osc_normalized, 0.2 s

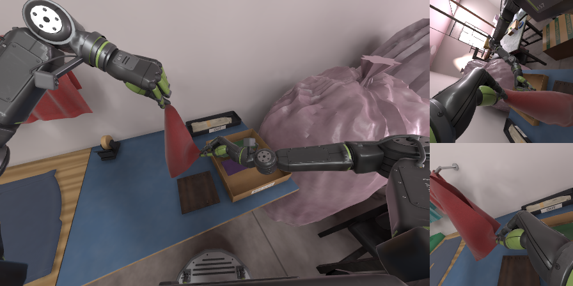R 447 24 1015, -7 92 -38, 99 11 8, 0, tips 14 41 126, 17 50 125, 7 45 63, -10 43 56, -22 42 51. L 451 113 1218, 28 -33 -90, 40 90 -20, 0, tips 8 -51 122, 19 -39 121, 6 -46 63, -10 -43 56, -22 -41 51. Base. Head -3 46. Camera 104 -4 1424, 69 -4 -72, -5 -100 0

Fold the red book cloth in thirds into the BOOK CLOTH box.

[0.037, -0.128, 0.086, -0.106, -0.040, 0.022, 1.00, 0.000, 0.000, 0.000, 0.000, 0.000, 0.000, 0.000, 0.000, 0.000, 0.000, 0.000, 0.000, 0.000, 0.000, 0.000, 0.000, -0.052, 0.023, -0.051, 0.056, 0.181, 1.00, 0.000, 0.000, 0.000, 0.000, 0.000, 0.000, 0.000, 0.000, 0.000, 0.000, 0.000, 0.000, 0.000, 0.000, 0.000, 0.000, 0.000, 0.000, 0.000, 0.000]
